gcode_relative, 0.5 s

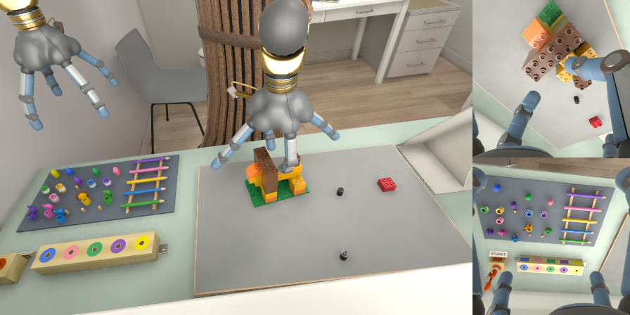R 586 -39 269, 0 0 -100, 0 100 0, 195, tips 0 -110 179, 109 0 179, 0 109 179, -109 0 179. L 422 451 167, 1 -1 -100, -65 -76 0, 54, tips 0 37 179, 146 0 158, 0 -37 179, -146 0 157. Base. Camera 807 642 595, -55 -45 -71, -56 82 -9

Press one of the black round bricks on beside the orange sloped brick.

T2 G91 G1 X0.0 Y0.0 Z0.0 A0.0 B0.0 C0.0 S195.0
T2 M100 (thumb) 0.0 70.1 0.2
T2 M100 (middle) 0.0 -72.8 -1.1
